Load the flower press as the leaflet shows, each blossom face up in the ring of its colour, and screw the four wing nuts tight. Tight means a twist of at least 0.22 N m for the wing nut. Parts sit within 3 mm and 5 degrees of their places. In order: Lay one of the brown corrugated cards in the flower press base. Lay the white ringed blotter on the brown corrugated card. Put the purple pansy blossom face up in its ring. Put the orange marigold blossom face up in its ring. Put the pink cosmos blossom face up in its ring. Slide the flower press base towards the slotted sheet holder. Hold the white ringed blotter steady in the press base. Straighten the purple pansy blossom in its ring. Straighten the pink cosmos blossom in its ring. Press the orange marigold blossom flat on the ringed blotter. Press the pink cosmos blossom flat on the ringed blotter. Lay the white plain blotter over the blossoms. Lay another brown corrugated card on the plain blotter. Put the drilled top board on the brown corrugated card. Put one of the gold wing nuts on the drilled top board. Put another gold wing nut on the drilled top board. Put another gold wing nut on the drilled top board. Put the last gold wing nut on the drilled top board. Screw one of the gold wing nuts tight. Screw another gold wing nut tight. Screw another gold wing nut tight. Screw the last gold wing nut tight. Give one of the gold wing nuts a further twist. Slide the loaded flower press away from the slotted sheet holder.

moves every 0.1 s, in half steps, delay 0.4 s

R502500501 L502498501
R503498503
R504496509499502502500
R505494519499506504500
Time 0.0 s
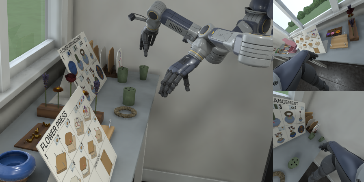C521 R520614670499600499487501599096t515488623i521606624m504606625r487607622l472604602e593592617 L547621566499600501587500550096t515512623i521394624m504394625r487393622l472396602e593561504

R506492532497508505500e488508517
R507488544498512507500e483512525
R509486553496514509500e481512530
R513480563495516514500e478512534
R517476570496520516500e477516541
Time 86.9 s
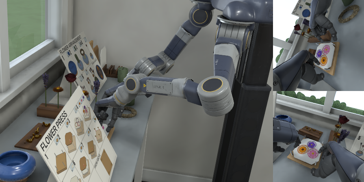C521 R489661591494590458401500514038t515510624i515583625m506544574r490540566l478539559e545630682 L485661560481597483567500425018t515477625i515430626m506456574r490460566l478461560e568596497

Rt500501500i500499500 Lt500497500i500502500
R502504502t500505500i500495500 L502504502t500493500i500506500
R502512504500498500500 L502512502
R500520504t500505500i500495500 L500520502500498500500t500494500i500506500
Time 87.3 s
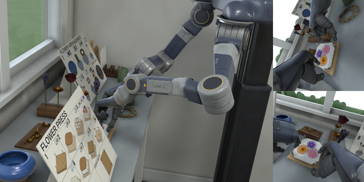C521 R489661591494590458401500514038t515510624i515583625m506544574r490540566l478539559e545629682 L485661560481597483567500426018t515477625i515430626m506456574r490460566l478461560e568595498

R500522504t500504500i500495500 L500524504t500495500i500506500
R500524502t500504500i500495500 L500524504t500495500i500506500
R502522502t500504500i500495500 L502524502t500495500i501507500
R502518502t500504500i500495500 L502518502t500494500i501507500
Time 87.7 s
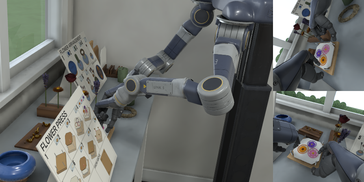C521 R489662591495591458401500514033t515514624i515579625m506544574r490540566l478539559e546630682 L485662560481597483567500426011t515471625i515435626m506456574r490460566l478461560e568596498

R502512502t500504500i500495500 L502510502t500494500i501507500
Rt500504500i500495500 L502504502t500494500i501506499
Rt500504500i500495500 L502502502t501496498i501506498
Rt500504500i500495500 Lt501492497i501509497m500500498r500500498l501500499
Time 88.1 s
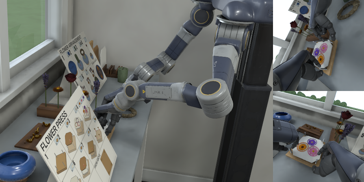C521 R488668591495591458401500513025t515518624i515573625m506544574r490540566l478539559e548631682 L485668560481597483568500426001t515465625i516442626m506456574r490460566l478461560e568599499

Rt500504500i500495500 Lt502487495i502513495m500500497r500500497l501500497
Rt500504500i500495500 Lt502486495m500500497
Rt499504500i500495500 Li502510496m500500497r500500497l501500497
Rt499505500i500495500 Lt502487495m500500497r500500497
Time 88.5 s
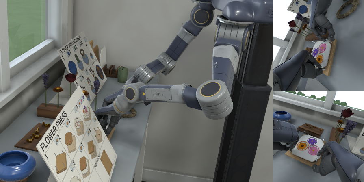C521 R488669591495591458401500513018t515523624i515568625m506544574r490540566l478539559e548631682 L485669560481597483568500426000t515462626i516446626m506456574r490460566l478461560e568600500

Rt500505500i501495500 Lm500500497l500500498
Rt500505500i501495500 Lt501487496i501509496m500500497r500500497l500500498
Rt500505500i500495500 L500498500t501490498i500505498m500500497l500500498
Rt500505500i500495500 Lt501492499i500502500m500500497r500499498l500499498
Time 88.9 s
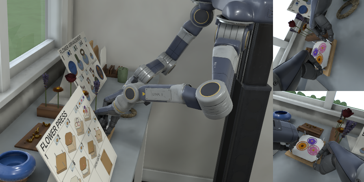C521 R488669591495591458401500513010t515528624i515561626m506544574r490540566l478539559e548631682 L484669560481597483567500426000t515463625i517448626m506456571r490460563l479461557e568600500

Rt500505500i501495500 Lt502491498i500502499m500499498
Rt500505500i500499499 Lt502495499i500497501m500500502r500499502l500500502
Rt500505500 Lt502492498i501505499r500499502l500500502
Rt500502499i500495499 Lt502493498i501504499
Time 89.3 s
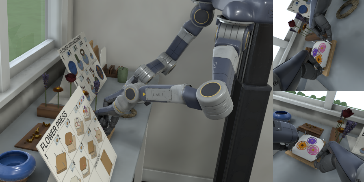C521 R488669591495591458401500513001t515534624i516556626m506544574r490540566l478539559e548631682 L485669560481597483568500426000t513462625i517454624m506456567r490460559l479461554e568600500

Rt501506497i501491497m500500499r500500499 Lt501500499i499497500m500500504r500500502l500500502
Rt502510496i502487495m500500497r500500497l501500497 Lt501507500i498488501m500500506l501502503
Rt502507498i502491497 Lt501509500i497483502m500500506r500500502
Rt501502500i501496499m500500497r500500497 Lt501507500i499489500r500500502l500501503
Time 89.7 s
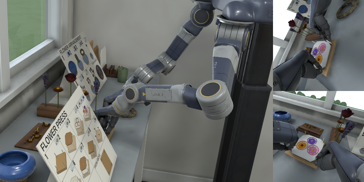C521 R488669591495591458401500513000t515538625i516553626m506544574r490540566l478539559e548631682 L485669560481597483568500426000t514460625i517451625m506456567r490459560l479460554e568600500

Rm500500497r500500497l500500498
Rt501503499m500500497l500500498 Lr499500502
Rt501505499i500494498m500500497r500501498l500501498 Lr499500502l500499501
Lr500500502
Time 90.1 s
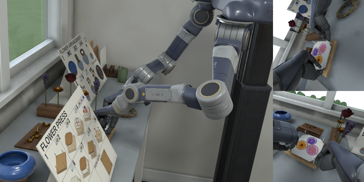C521 R488669591495591458401500513000t515540623i517549625m506544572r490540563l479539557e548631682 L484669560481597483568500426001t515465625i516442626m506456573r490459562l479462557e568600500

Ri501494498
Lr500501501
Rt501506498 L500498498
L496498496
L494498497
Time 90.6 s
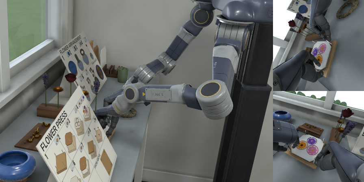C521 R488669591495591458401500513000t514539624i517550625m506544567r490541560l479541554e548631682 L485669560481597483568500426007t515469625i516438626m506456574r490459566l478461560e568600500

L496498498
hold
hold
hold
hold
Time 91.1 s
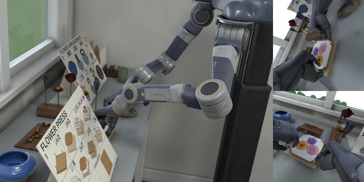C521 R488669591495591458401500513000t514539624i517550625m506544567r490541560l479541554e548631682 L484669559481597483568500426007t515469625i516438626m506456574r490460566l478461560e568600500

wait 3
Lt500494500i501506500
hold
Li500505500
Lt500495498i500505498m500500499r500500499l501500499
Lt500498500i500501500m500501500r500499500l501500500
Lm500501500
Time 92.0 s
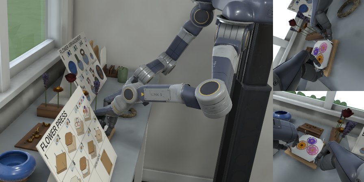C521 R488669591495591458401500513000t514539624i517550625m506544567r490541560l479541554e548631682 L483669559481597483568500426003t515466625i516440626m506456574r490460566l478461560e568599500

Lm500500501
hold
Lt499498499m500499500
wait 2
Rt502504499i500497499
Rt501492502i500507502m500498511
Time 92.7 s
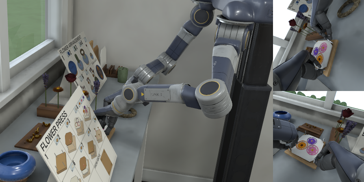C521 R488669591495591458401500513000t514539624i517550625m506544567r490541560l479541554e548631682 L483669559481597483568500426000t515464625i516444626m506456574r490459566l479461560e568599500

Rt501477503i501534504m499508536r500500502l500500501
Rt498459501i505550501m499536554r500499503l500499502 Lt499497499
Rt500457497i504543497m500557544r500498503l500498503
Ri504520497m501547521r500499503l500499503
Ri503511497m501525503l501499503
Ri503507498m501514500r500500502
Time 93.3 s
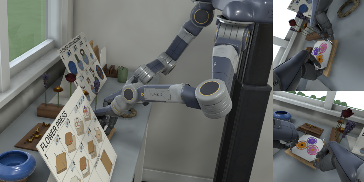C521 R489669591495591458401500513017t515525627i517570629m505544593r490541561l479540555e548631682 L483669559481597483568500426000t515463625i516444626m506456574r490459566l479461560e568599500

Rm500509499r500500502l500500502
Rr500501501
hold
Rt500509501i500495501m500495500 Lt499499499i499498499
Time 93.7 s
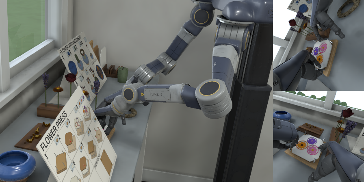C521 R488669591495591458401500513096t515489623i523603625m506598626r491540564l479539558e548631682 L483669559481597483568500426000t515463624i516444626m506456574r490459566l479461560e568599500

R502498500m500494500
R504498498498500502500i500494501m500494501 Lt500500499i500498500
R506498495496502502500t500505500i500495500m500494500
R506496495494502501500t500506500i500495500m500495500 L500498502t500499500
R506496495494502501500i500496500m500495500 L500498500t500499500
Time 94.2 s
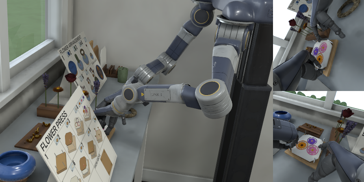C521 R488669591495591458401500513096t515490624i524604625m506605625r491540566l478539560e548631682 L483669559481597483568500426000t515463624i516444626m506456574r490459566l479461560e568599500

R506496495t500506500i500496500m500495500
R506496497496500500500t500506500i500496500m500495500 L500500498
R502498500t500506500i500496500m500495500 L500500498
Rt500505500i500496500m500495500 Lt499499500
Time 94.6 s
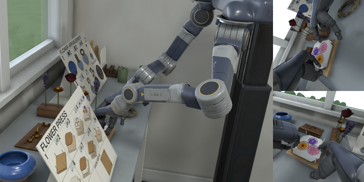C521 R489669590494590456401500514081t515500624i524596626m506596625r491540566l478539560e549632681 L483669559481597483568500426001t515464624i516442626m506456574r490459566l479461560e567599500

Rt500505500i500496500m500495500
Rt500504500i500496500m500495500
R502498502t500504500i500496500m500495500
Rt500504500i500496500m500495500e492496501
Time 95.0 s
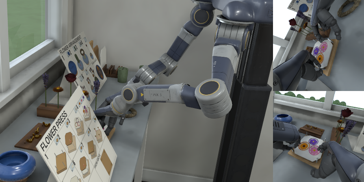C521 R490668589493588454401500515068t515507624i524591626m506590625r491540566l478539560e550632681 L483669558481597483568500426000t515464624i516442626m506456574r490459566l479461560e567599500

Rt500504500i500496500m500495500
Rt500503500i500496500m500495500 Lt501500500
Rt500503500i500495500m500495500
Rt500503500i500495500m500495500
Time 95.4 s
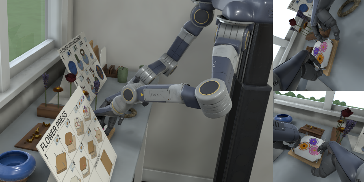C521 R490668589493588454401500515058t515512624i524586626m506584625r491540566l478539560e550632681 L483669558481597483568500426000t514464624i516442626m506456574r490459566l479461560e567599500

Rt500503500i500495500m500495500
Rt500503500i500495500m500495500
Rt500503500i500495500m500495500
Rt500504500i500494500m500495500
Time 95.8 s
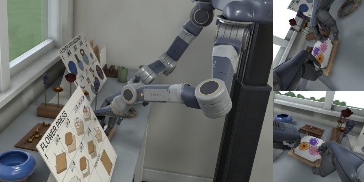C521 R489668589493588454401500515048t515516624i524581626m506578625r491540566l478539560e550632681 L483669558481597483568500426001t515464624i516442626m506456574r490459566l479461560e567599500

Rt500504500i500494500m500495500
Rt500504500i500494500m500495500
Rt500504500i500494500m500495500
Rt500504500i500494500m500495500
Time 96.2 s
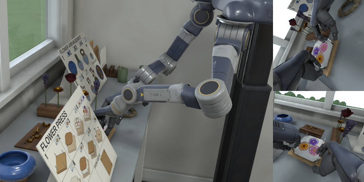C521 R490668588493588454401500515038t515520624i524574626m506572625r491540566l478539560e550632681 L483669558481597483568500426001t515465624i516442626m506456574r490459566l479461560e567599500

Rt500504500i500494500m500495500
Rt500504500i500494500m500495500
Rt500504500i500494500m500495500
Rt500505500i500494500m501495500
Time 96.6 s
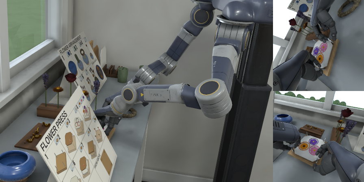C521 R490668588493588454401500515026t515525624i524567626m506565625r491540566l478539560e550632681 L483669558481597483568500426001t515465624i516442626m506456574r490459566l479461560e567599500

Rt500505500
Rt500505500m500498500
Rt500505500
Rt500501499i500498499m500498499
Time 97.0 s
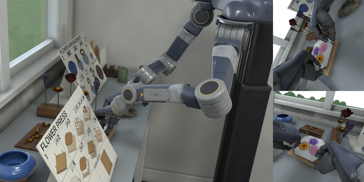C521 R490668588493588454401500515015t515529624i524559626m506559625r491540566l478539560e550632681 L483669558481597483568500426001t515465624i516442626m506456574r490459566l479461560e567599500

Rt500504498i499496498m500496498r499500499l500500498
Rt500502500i500501500m500500499r499500500l501500500
Rm500501500
Rr500500501l500500501
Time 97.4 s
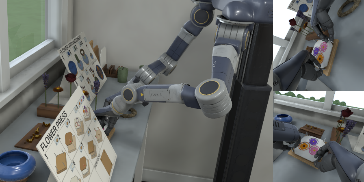C521 R489668589493588454401500515005t515535624i524555626m506556626r491540566l478539560e550632681 L483669558481597483568500426001t515465624i516442626m506456574r490459566l479461560e567599500

hold
hold
hold
hold
Rm500500501
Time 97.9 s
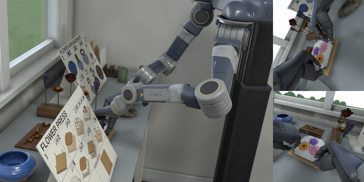C521 R490668589493588454401500515003t515538624i524556625m506556625r490540566l478539560e550632681 L483669558481597483568500426001t515465624i516442626m506456574r490459566l479461560e567599500

R502498504
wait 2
Rm500499499
hold
R504500500 L504498502
R506500499 L506498499498498500500
R512498499 L512498497500494500500
R518498498 L516498496500488500500
R524498495 L522500495500476500500
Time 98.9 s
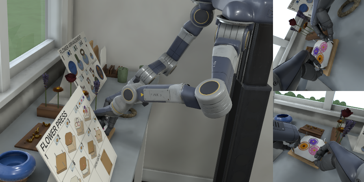C521 R490668589493588454401500515003t515538624i524556625m506556625r490540566l478539560e550632682 L483669558481597483568500426001t515465624i516442626m506456574r490459566l479461560e567599500

R530498495 L526500495500470500500
R536500494500494500500i500498499 L531498492498474500500
R536500494500488500500m499497499e509502509 L533498492498484500500
R524500497500490500500 L523498493500492500500i499503499
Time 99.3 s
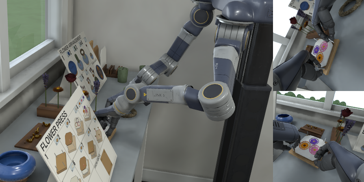C521 R492668588493588454401500515004t515538624i524557626m507558626r490540566l478539560e551633681 L485669557482597481572500431001t515464624i516441626m506456574r490459566l479461560e570601500

Ri499496499m500497499 Li499501500
Ri499496499m500497499
Ri499496499
Ri499496499m500498499 L502498504t500502500i500498500
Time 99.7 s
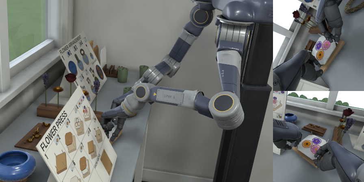C521 R499668586495588453400500510004t515538624i525558626m506557626r490540566l478539560e554634682 L491669555485597479583500444001t515464624i516441626m506456574r490459566l479461560e580609503

R504498502i499496499 L507496509
L508496515t500502500
L496496517498498500500
Ri499496498 L484496516500496500500
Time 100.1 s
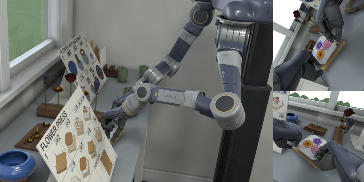C521 R499668586496588453400500509003t515538624i524557626m506555625r490540566l478539560e554634682 L492669555486597479583500444000t515464624i516442626m506456574r490459566l479461560e581610503

Rm501500500 L477498511500492500500
Ri498496498 L476500505500488500500
L484500498500486500500
L491500491498488502500
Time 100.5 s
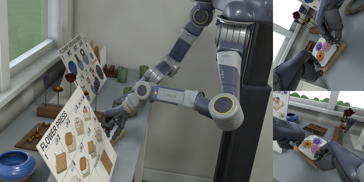C521 R499668586496588453400500509002t515538624i524556626m506555625r490540566l478539560e554634682 L491669558486597478584500445003t515466624i516440626m506456574r490459566l479461560e580611504

Ri499496499m500501501 L499500490498492502500
L502498496500494500500
Rm500502501 L502498500
Ri500496499
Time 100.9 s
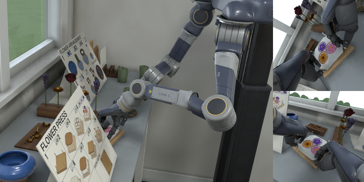C521 R499668586496588453400500509002t515538624i523556625m507554624r490540566l478539560e554634682 L487669558488597477588500453004t515467624i516440626m506456574r490459566l479461560e576614507

hold
Ri500496499
L504498502e500494496
R506498501500498500500 L512498499e507496495
R510500499500496500500 L520498496500496502500e518502498
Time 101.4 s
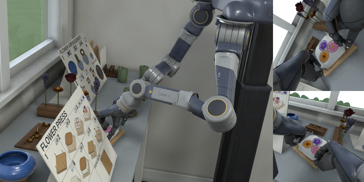C521 R499668586496588453400500509003t515538624i523556625m507556625r490540566l478539560e554634682 L486669557489597477590500456004t515467624i516440626m506456574r490459566l479461560e577615508

R512500499500492500500m500499500 L526500495500492500500
R516498500500490500500 L526498495500490500500
R516498500500488500500i499498499 L528500495500488500500
R516498498498488500500i499499499m499499499 L528498497500488500500i500501499
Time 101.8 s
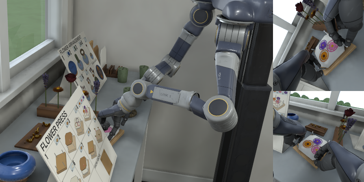C521 R499668586496588453400500508003t515538624i524555626m507557626r490540566l478539560e554634682 L488669556489597477590500456004t515467624i516440626m506456574r490459566l479461560e577615507

R516498498498486500500i499500499 L528498497500490500500
R520498500500482500500 L528498497500494500500
R520498500500480500500i500502500 L528500497498496500500
R520498498500478500500i501502501 L526498497498496500500
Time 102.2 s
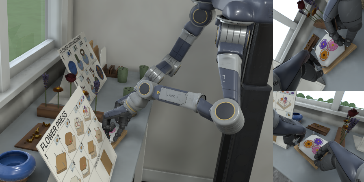C521 R502668586500588453400500500001t515538624i523553625m507556626r490540566l478539560e555634684 L493669555490597476593500463004t515467624i516439626m506456574r490459566l479461560e583617508

R518498498500480500500 L524498497i500502500
R518498498500484500500 L522500499500498498500
R514500498500490500500m501499500 L518500498
R510500499 L512500499
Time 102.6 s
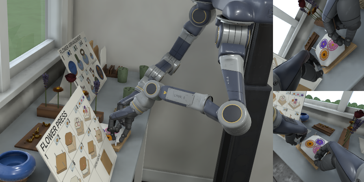C521 R506668585506588453401500486002t515538624i523554624m506556625r490540566l478539560e555633687 L499669554491596475595501468004t515467624i516439625m506456575r490459566l479461560e589618509

Li500503499
hold
hold
R506498501 L506498501
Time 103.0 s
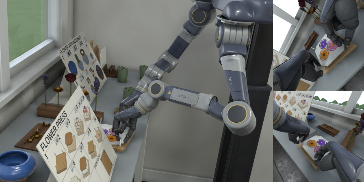C521 R509668585511588454403500476003t515538624i524556625m506556625r490540566l478539560e552631690 L503669553492597475595500469005t515467624i515439626m506456574r490459566l479461560e593618509

R510498501500498500500 L510498501
R516498498 L516498498500498500500i500503499
R520498498500496500500 L522498499
R526498499500490500500e493494511 L528498501
R529500503500484500500m499499499e486486520 L532498502
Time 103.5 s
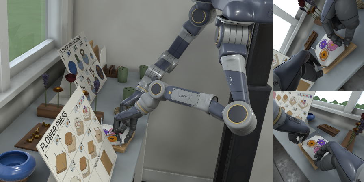C521 R510668585511588454403500477003t515538624i524556625m507556625r490540566l478539560e553631690 L503669553492597475595500469004t515467624i515439625m506456574r490459566l479461560e593618509

R529500509500478500500e479478529 L531498508
R528498515500474500500e472470537 L528500517
R523498524500476500500e471466542 L519500526i500502500
R518500530500480500500m500496499 L510498533i500500501
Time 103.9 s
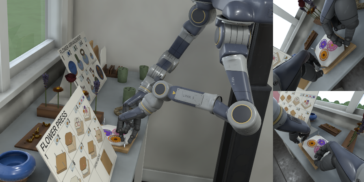C521 R514668584513588455404500472003t515538624i524556625m507556626r490540566l478539560e553631691 L507669553492597475595500470004t515467624i516440625m506456574r490459566l479461560e597617509

R514500535500486500500 L504498538500502500500i500498500
R510500537m500495498 L500498538i500498500
R509500539i499497499 L498500538500504500500
R509500539500502500500i499496499m500494497 L498500538t500497499
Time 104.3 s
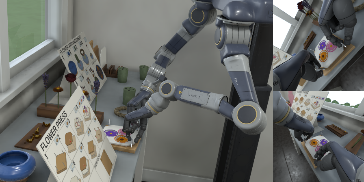C521 R519668587520588458410500456004t515538624i524557626m506558626r490540566l478539560e548625698 L512669556492597475595500470003t515467624i516442625m506456574r490459566l479461560e601617509

R507500540500504500500m500498499 L498498536t499496499
R504500538500504500500i498493498m500501501 L502498536500502502500
R500500538500504500500i498494498m500502501 L504500536500504502500
R504500534i500499500m500502501 L504500534500504500500t500500501
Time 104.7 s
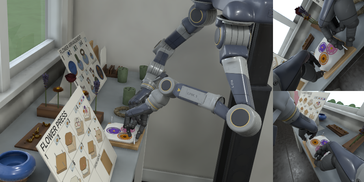C521 R522668594523588459413500451004t515538624i525560626m506556625r490540566l478539560e548620706 L513669564492597475595500468006t516469625i516440625m506456574r490459566l479461560e597622513

R505500528500502500500i501502501 L503500528
R504498520502502500500 L503498522t500501500
R502498514 L504498514
R503500508i500501500 L503500508500502500500
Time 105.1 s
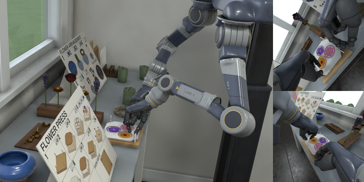C521 R523668602522588458412500453001t515538624i523553625m506554625r490540566l478539560e552617713 L512669572491597476594500466003t515466624i516440625m506456574r490459566l479461560e594625517

L502500504
hold
hold
hold
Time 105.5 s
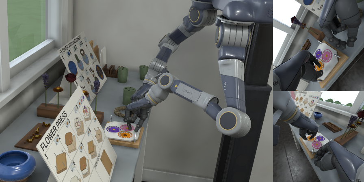C521 R523668607521588459411500454002t515538624i524555625m506555625r490540566l478539560e554615717 L513669577491597476594500466003t515466624i516440625m506456574r490459566l479461560e592628520

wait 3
R502488502 L494492499t500509500i499491500
R503474506 L485484496500498500500t500518500i499482500
R504456518 L474478487502494500500t500520500i499480500e497514523
R505442530 L465478478504488500500
R509434541e497442545 L460486466504480500500
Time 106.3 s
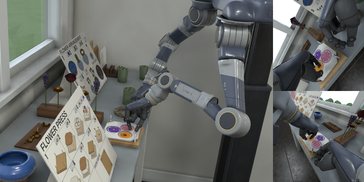C521 R523668607522588459411500454002t515538624i524556625m506555625r490540566l478539560e554615717 L513669577491597476594500465004t515467624i516440625m506456574r490459566l479461560e592628520

R509436547e502432548 L459496458506474499500
R509450539e505442540 L464502454504478500500
R507468525e505462526 L475508455502486500500
R503484512e501480512 L487516455502492500500
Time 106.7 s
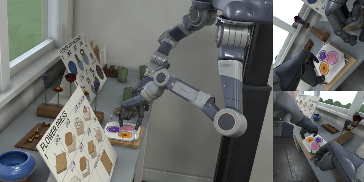C521 R524660611521588459411500454002t515538624i524556625m506555625r490540566l478539560e553610721 L507665574493597477595500469033t515486624i515420625m506456574r490459566l479461560e591630525

Re498492502 L493522459
L497528472
L501534488
L502534498
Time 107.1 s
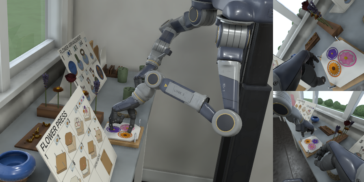C521 R525649619521588459411500454002t515538624i524556625m506555625r490540566l478539560e555598729 L500666565497598479599499484036t515488624i515419625m506456574r490459566l479461560e590633529

R502500500 L502530502
L502522502
L502514502
hold
